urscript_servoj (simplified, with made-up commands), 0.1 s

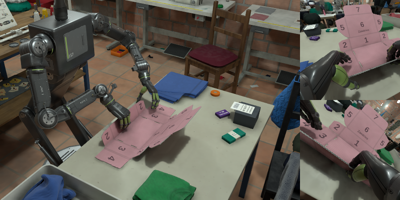R joints 25 24 -68 115 -5 -82 70, 390 -20 24, 9 7 -99, 99 6 9, 0, tips 14 39 123, 19 52 125, 4 51 124, -13 50 121, -28 50 109. L joints 9 57 -41 116 41 -33 57, 403 169 48, -2 -55 -83, -100 4 0, 84, tips 14 2 125, 21 -97 126, 4 -96 126, -13 -98 121, -28 -98 106. Torso joints 437. Base. Camera 1169 -1151 1059, -41 73 -54, 87 50 2
right: servoj([0.4426, 0.4145, -1.1859, 1.9986, -0.0919, -1.4229, 1.2151])
right: rq_move(255)
right: set_thumb([0.014, 0.039, 0.123])
right: set_index([0.019, 0.052, 0.125])
right: set_middle([0.004, 0.051, 0.124])
right: set_ring([-0.013, 0.050, 0.121])
right: set_little([-0.028, 0.050, 0.109])
left: servoj([0.1647, 1.0018, -0.7125, 2.0175, 0.7133, -0.5834, 0.9987])
left: rq_move(32)
left: set_thumb([0.014, 0.002, 0.125])
left: set_index([0.021, -0.097, 0.126])
left: set_middle([0.004, -0.096, 0.126])
left: set_ring([-0.013, -0.098, 0.121])
left: set_little([-0.028, -0.098, 0.106])
set_torso([0.437])
set_base([0.000, 0.000, 0.0000])

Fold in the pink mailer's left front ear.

right: servoj([0.4310, 0.4139, -1.1931, 1.9619, -0.0939, -1.3937, 1.2223])
right: set_thumb([0.018, 0.065, 0.112])
right: set_index([0.019, 0.037, 0.119])
right: set_middle([0.005, 0.046, 0.122])
right: set_ring([-0.012, 0.047, 0.120])
left: servoj([0.1698, 0.9984, -0.7139, 2.0142, 0.7160, -0.5869, 0.9969])
left: set_thumb([0.015, 0.003, 0.125])
left: set_index([0.021, -0.096, 0.125])
left: set_middle([0.004, -0.097, 0.126])
set_base([0.000, 0.000, -0.0002])
